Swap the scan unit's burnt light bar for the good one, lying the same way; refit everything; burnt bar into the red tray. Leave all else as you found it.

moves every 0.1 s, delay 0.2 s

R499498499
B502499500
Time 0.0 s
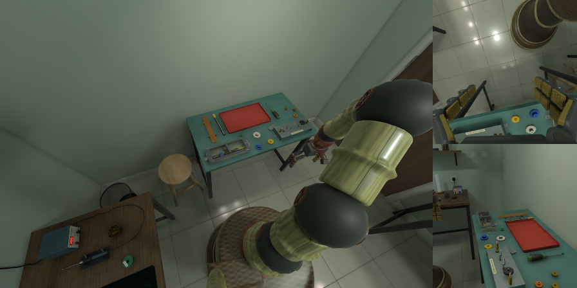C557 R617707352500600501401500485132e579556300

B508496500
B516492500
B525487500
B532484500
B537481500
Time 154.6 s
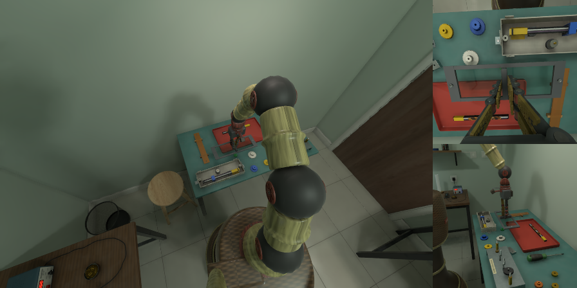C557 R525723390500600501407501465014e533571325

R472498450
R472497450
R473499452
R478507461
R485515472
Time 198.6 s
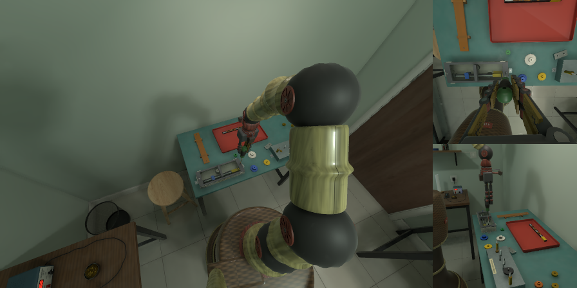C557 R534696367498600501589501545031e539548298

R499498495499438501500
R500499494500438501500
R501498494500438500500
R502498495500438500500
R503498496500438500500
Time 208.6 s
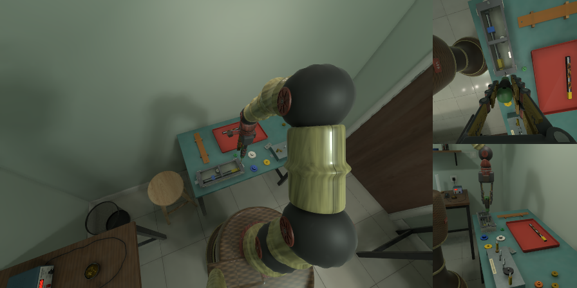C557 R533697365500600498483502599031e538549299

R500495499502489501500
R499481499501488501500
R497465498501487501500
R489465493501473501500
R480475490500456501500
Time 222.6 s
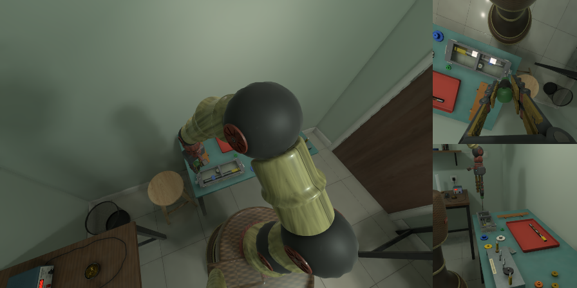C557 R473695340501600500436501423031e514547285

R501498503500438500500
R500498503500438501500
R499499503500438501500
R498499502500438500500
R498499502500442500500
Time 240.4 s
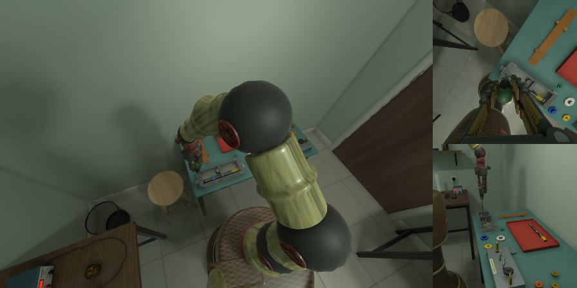C557 R469696342499600499557502582031e512548288

R501498494500441500500
R502498494499439500500
R503498495499438500500
R504498496499438500500
R504498496499438500500
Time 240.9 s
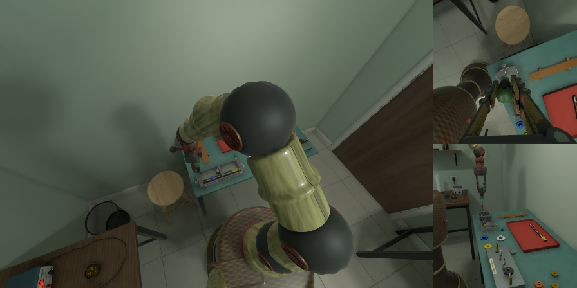C557 R469695340500600499487501599031e513548287

R505498497499438500500
R505498498500438501500
R506498499500438501500
R506498499500438500500
R505498501500438500500
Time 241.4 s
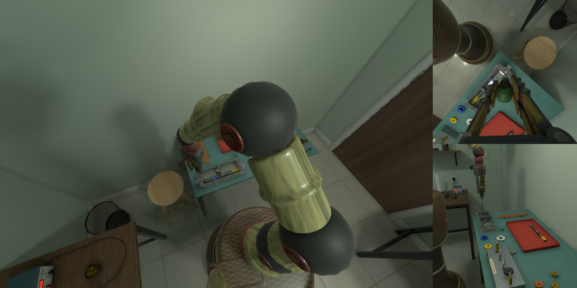C557 R471695339501600499406501533031e513547286

R504498502500438500500
R504498503500438500500
R504498503500438500500
R503498503500438500500
R502499503500438500500
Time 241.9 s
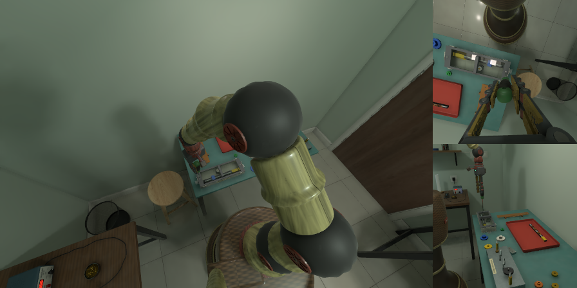C557 R473695340501600501428501431031e514547286

R501499504500438500500
R499498504500438500500
R498498503500438500500
R498498502500438500500
R498498501500442500500
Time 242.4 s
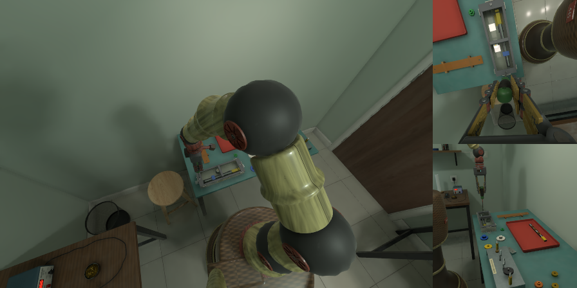C557 R473695342500600501529501404031e514547287

R499501500500462501500
R500504499500488501500
R503503498500522500500
R504501498500543500500
R503501498500535501500
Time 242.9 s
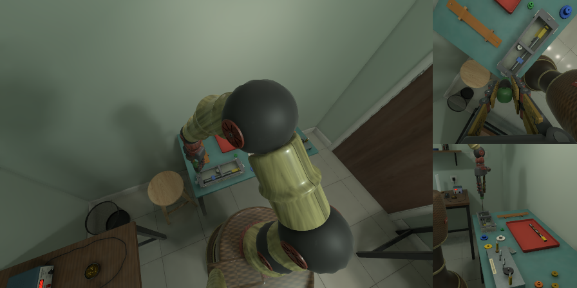C557 R472696343499600501587502451031e514548288

R502501498500516501500
hold
hold
R502501498500525500500
R503501496500549500500
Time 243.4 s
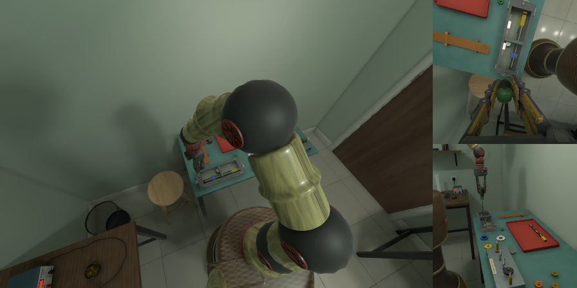C557 R472696343500600502560501420031e513548288

R503501495501562501500
R503501494501563501500
R501501494501563501500
R500501495501563501500
R499501495501563501500
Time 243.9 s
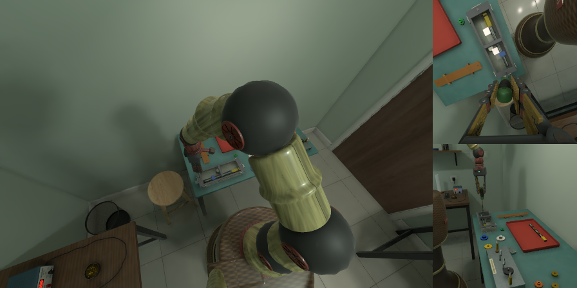C557 R473697342501600501488502401031e513548287

R499501496501563501500
R498501497501563501500
R497501497501564501500
R497501498501564501500
R497501499501563501500
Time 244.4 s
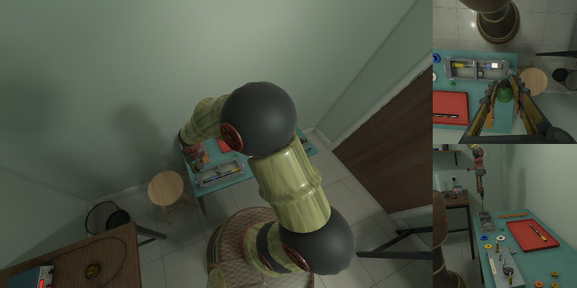C557 R472697340502600500406502466031e513548287

R497501500501563501500
R497501500502563500500
R497501501502563500500
R498501502502563500500
R500501503501563501500
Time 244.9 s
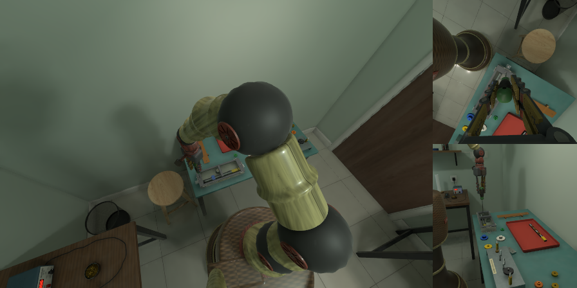C557 R470697340501600498427502569031e512548288

R501501504501563501500
R501501503501564500500
R501500503501560500500
R502497501501539500500
R502494500501512500500
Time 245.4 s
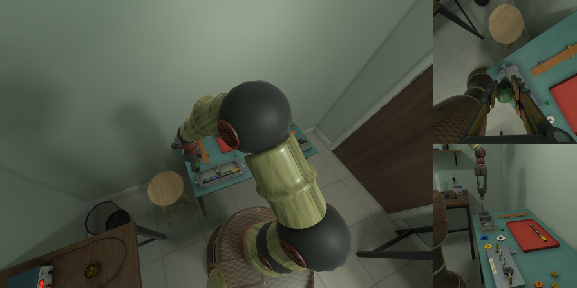C557 R469697342499600498528502596031e512549289

R501494497501479500500
R501496495500453500500
R501498494499441500500
R502498495499439500500
R503498496499438500500
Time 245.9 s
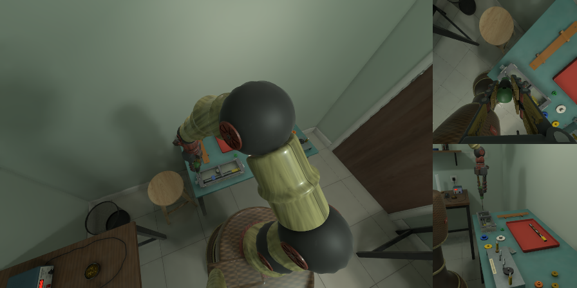C557 R469695341499600499530501596031e513548287

R504498496499438500500
R504498496500438500500
R505498496500438501500
R506498497499438500500
R506498499499438500500
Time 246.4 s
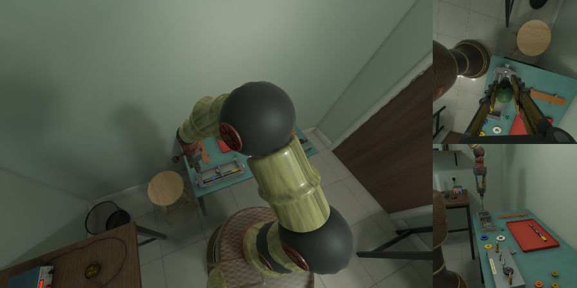C557 R470695339501600499429501570031e513548286

R505498501500438500500
R505498501500438500500
R505498501500438500500
R504498502500438500500
R503498504500438500500
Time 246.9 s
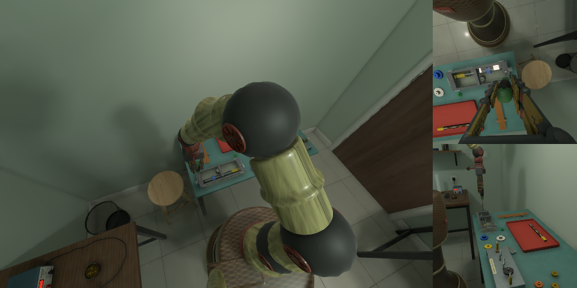C557 R472695339501600500405501468031e514547286

R503498504499438500500
R502499504499438500500
R501499503500438500500
R499498503500438501500
R498497502500438501500
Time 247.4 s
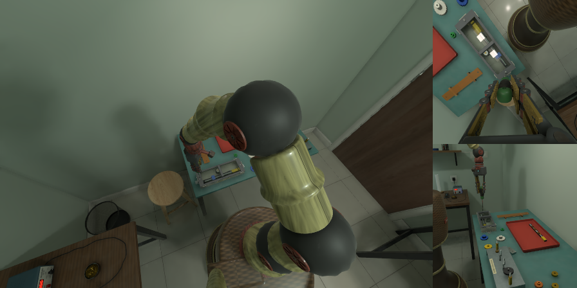C557 R473695341501600501486501401031e514547286

R498498502500438500500
R498499502500442500500
R499501501500462500500
R500504500500488501500
R503503498500521501500
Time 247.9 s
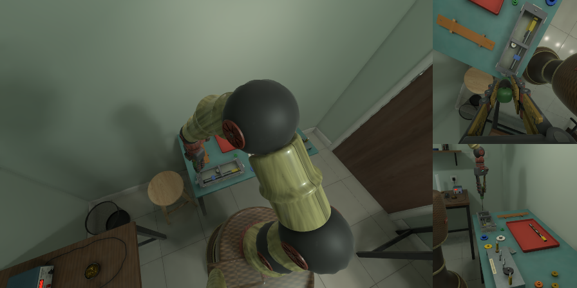C557 R472696343499600501581501441031e514547287

R504501497501543501500
R503501497501536500500
R501501498500516500500
R501501500
hold
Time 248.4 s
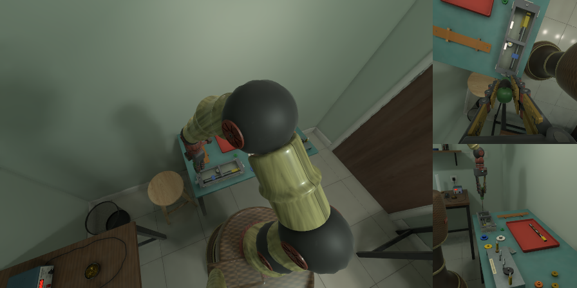C557 R472697343499600502562502421031e513548288

R502501498500504501500
R502501497501523501500
R503501496501543500500
R503501495501554500500
R502501495501557501500
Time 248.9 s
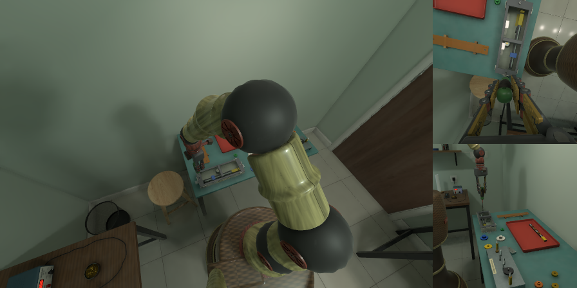C557 R472697343500600501550501413031e513548288

R502501495501558501500
R501501495500558501500
R500501496500557501500
R499501496501557501500
R498501496501557501500
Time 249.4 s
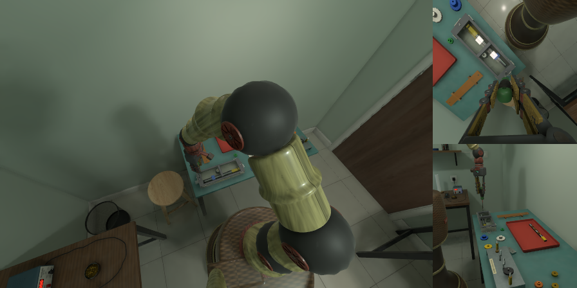C557 R473697341502600501456502410031e513548287

R498501496501558501500
R497501497501558501500
R497501498501558501500
R497501499501557501500
R497501499501557501500
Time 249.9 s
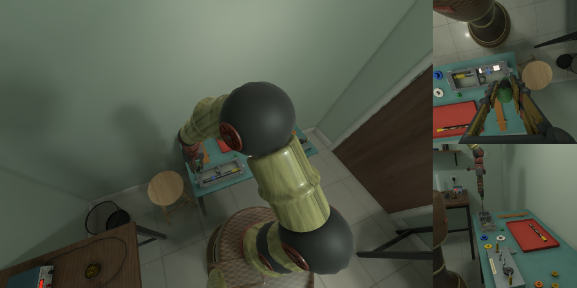C557 R472697340502600499401502488031e512548287

R497501500502558501500
R498501501502558501500
R498501502501559501500
R499501502501555501500
R500501501501537500500
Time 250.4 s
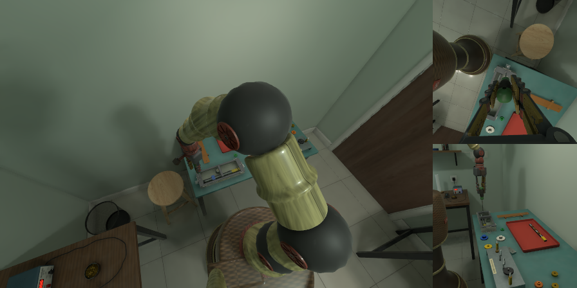C557 R470697340501600498435502576031e512548288

hold
R501501499501506501500
hold
hold
R501499499501496501500
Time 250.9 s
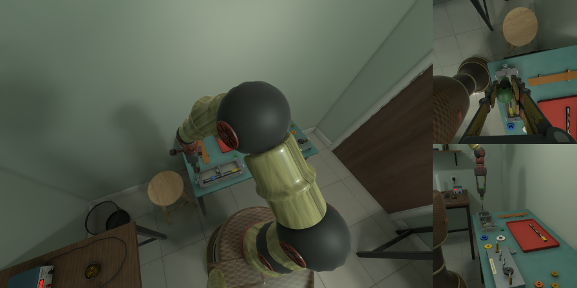C557 R469697341500600498480502598031e512549288

R501495500501490501500
R504479502501490501500
R509464507502494501500
R524466520502492501500
R540480534502487500500
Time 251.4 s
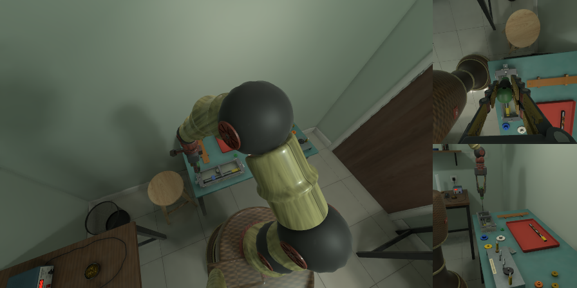C557 R470694341499600498471502596031e514547286

R548494544503483500500
R550501547504482500500
R550504546504482500500
R550504546505482500500
R551504545505482499500
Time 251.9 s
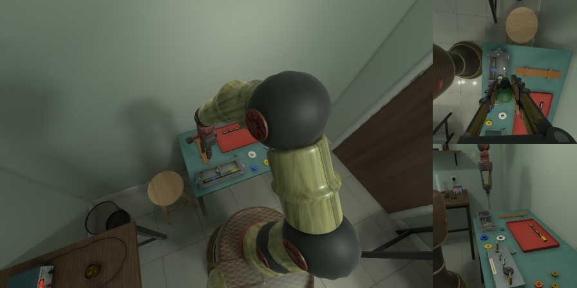C557 R488686358497600502450496586031e523544288

R551504546505482499500
R550504546505482499500
R550505547505482499500
R551504547505482499500
R551504546505482499500
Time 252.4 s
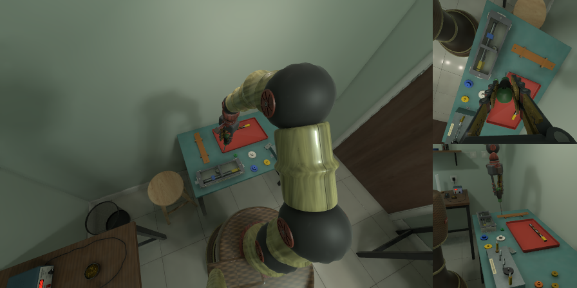C557 R513688382495600509425491565031e532549300

R551504546505482498500
R550505546506483498500
R550505547506483498500
R550504547506482498500
R550504547506482497500
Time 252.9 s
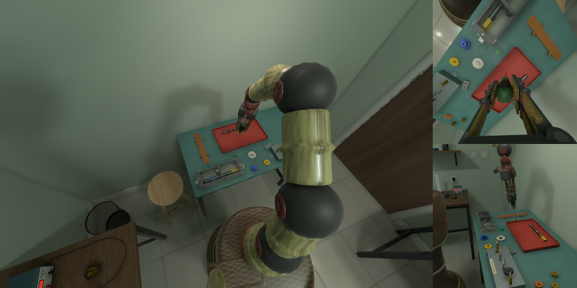C557 R538691405493599514408488538031e542557314

R550505546506483497500
R550504546506483497500
R549504547506483497500
R549504547506483497500
R549505547506483497500
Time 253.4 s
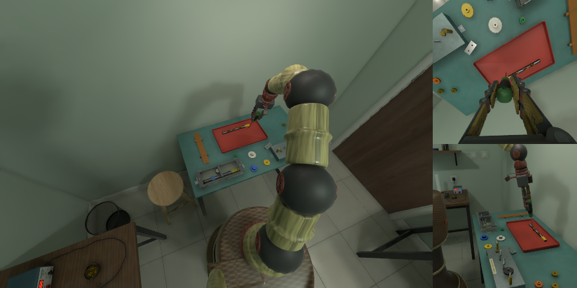C557 R564694429491597520401490506031e555570327

R549504546506483496500
R547504545507483496500
R539503538506486496500
R530502529505489497500
R516500516
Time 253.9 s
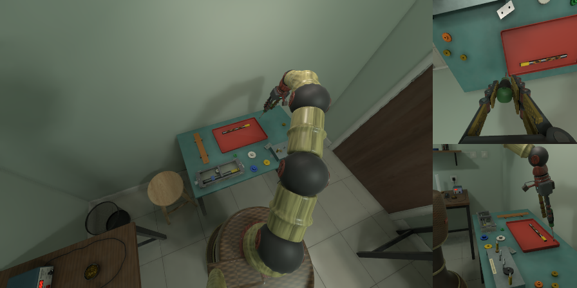C557 R589696453489596526403496475031e568590341

R505499505502498499500
hold
hold
hold
hold
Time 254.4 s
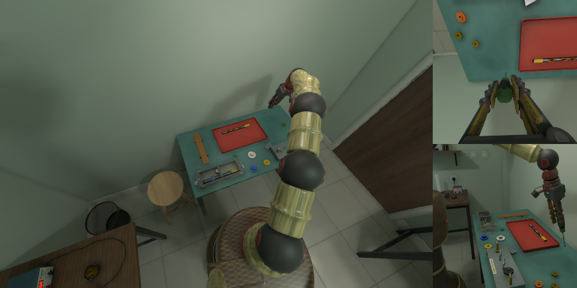C557 R597698461489595529406500465031e573600345

R498499499
R497498499
hold
hold
hold
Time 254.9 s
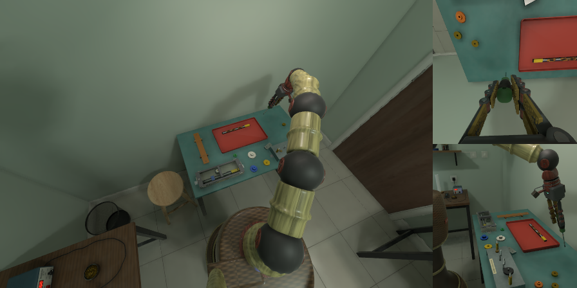C557 R597698461489595529406500465031e573600345

R500514498
R500529497
R501534493500499500500
R503523490
R505515482498500499500
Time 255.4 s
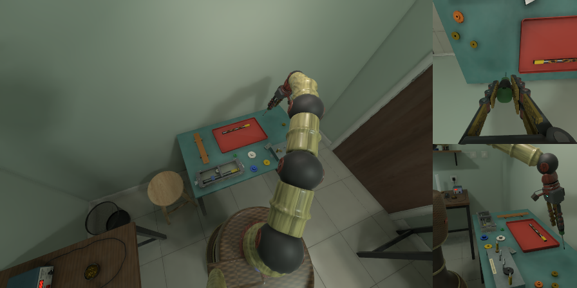C557 R597704461489595528406499465031e573604347

R506516474494500498500
R508524469489500496500
R508528471488500495500
R508532473488500495500
R507528476489500496500
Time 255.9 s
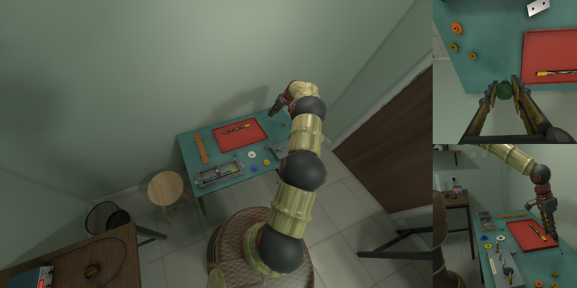C557 R601713454491596525406500465032e575603346

R506528477490500496500
R506529480491500496500
R504531483492500497500
R503533488494500498500
R502531491496500498500
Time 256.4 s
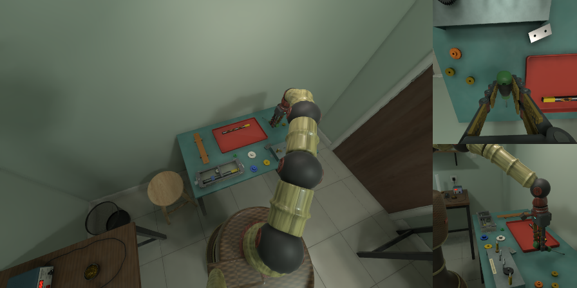C557 R605730441497600507406500465032e575612348

R501526493497500498500
R500513495
hold
hold
R499501498499500500512
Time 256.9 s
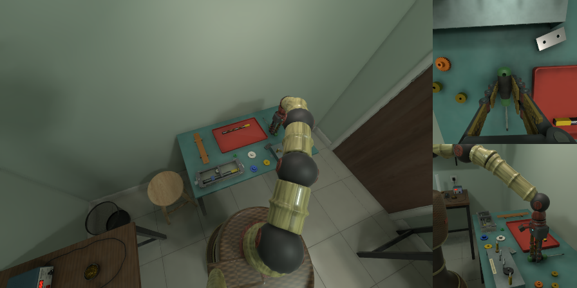C557 R606744438500600501406500465031e576622350

hold
hold
hold
hold
hold
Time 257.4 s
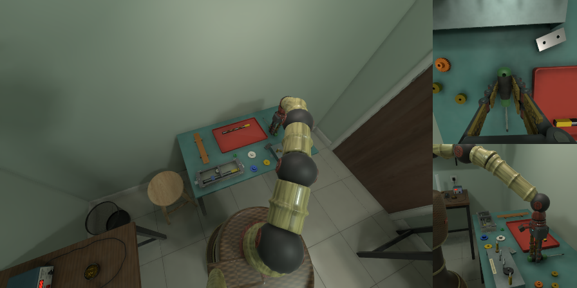C557 R606744438500600500406500465035e576624350

hold
hold
hold
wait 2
R499497498
R499496498
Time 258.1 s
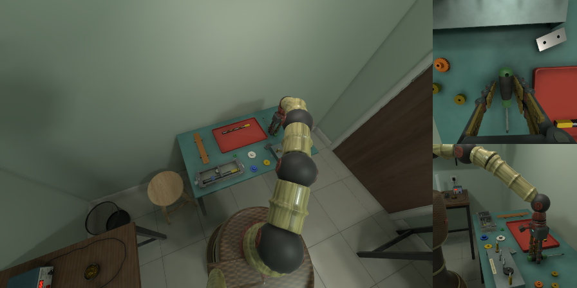C557 R606744437500600500406500465043e576624350

R499496498
hold
hold
hold
R499479499
R499460498
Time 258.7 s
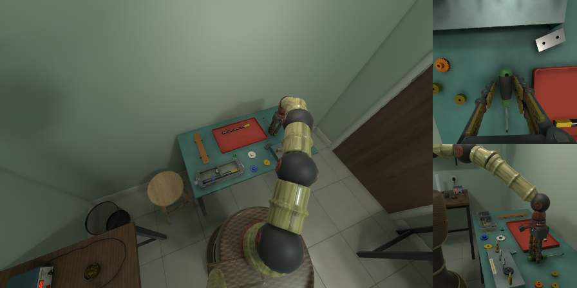C557 R606744437500600500406500465043e576623350

R501444495
R503445487500500500537
R507446479
R510449472
R511456470
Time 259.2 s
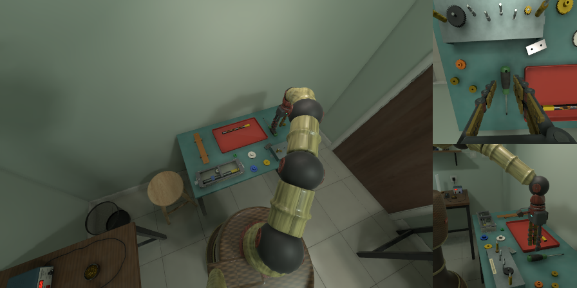C557 R607723434500600501406501465043e575607346

R509464473
R505478484
hold
hold
R499499499
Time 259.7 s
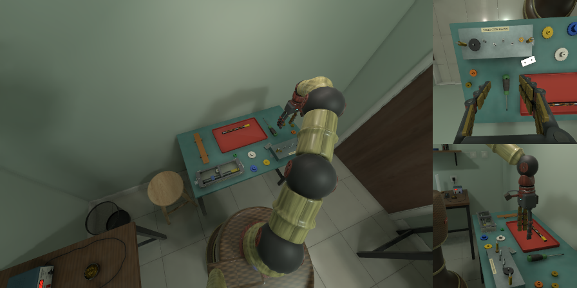C557 R611706424500600501406500465075e576588337

hold
hold
Re502504507
hold
hold
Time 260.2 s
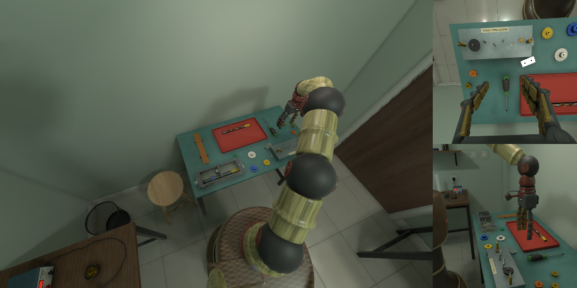C557 R611706423500600500406500465080e576588336

hold
hold
hold
hold
hold
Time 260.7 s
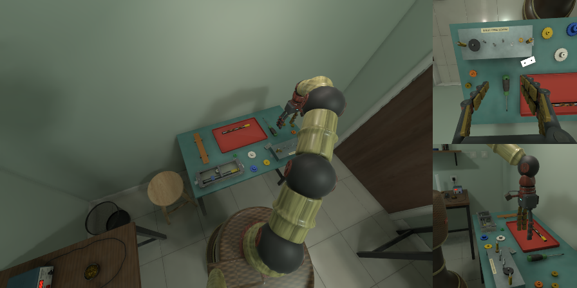C557 R611706423500600500406500465080e576588337

hold
hold
hold
hold
hold
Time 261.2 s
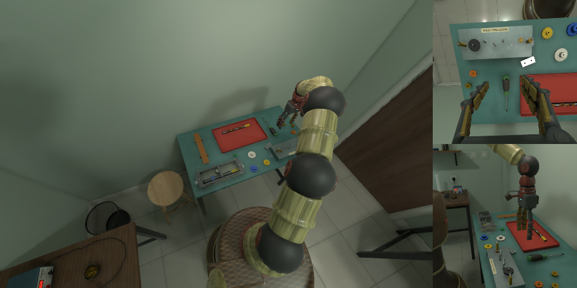C557 R611706423500600500406500465080e576588337

done
